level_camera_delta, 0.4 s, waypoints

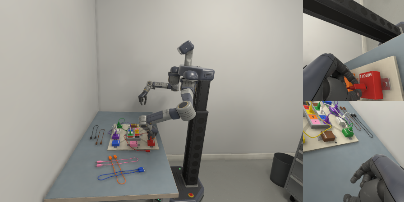R -62 520 1715, 9 99 -10, -75 0 -67, 13, tips 15 27 124, 15 67 125, 6 44 74, -10 40 66, -21 39 60. L 28 620 1136, -21 91 36, -82 3 -57, 0, tips 15 -35 123, 16 -57 125, 7 -43 69, -10 -40 61, -21 -40 55. Base. Camera 1485, 1 27 96, 100 -5 0

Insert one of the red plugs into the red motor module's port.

R500500500500500500499t500500500i500500500m500499499r500500500l500500500 L500504499501500499500t504468485i506530484m500500495r500499496l500500497 B500500500
